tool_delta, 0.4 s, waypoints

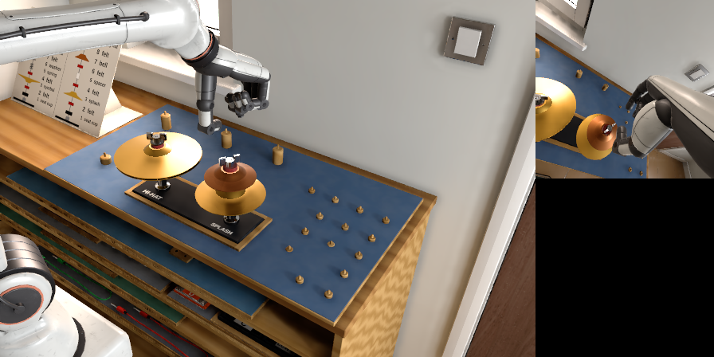R -66 485 871, 2 100 3, 63 -4 77, 27, tips 23 32 155, 23 101 157, 9 62 106, -14 57 94, -30 55 84. Base. Camera 752, 1 58 82, 100 -2 0

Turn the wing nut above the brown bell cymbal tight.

R500501488500500500500t501500500i500500500m500500500r500500500l501500499 B500500500
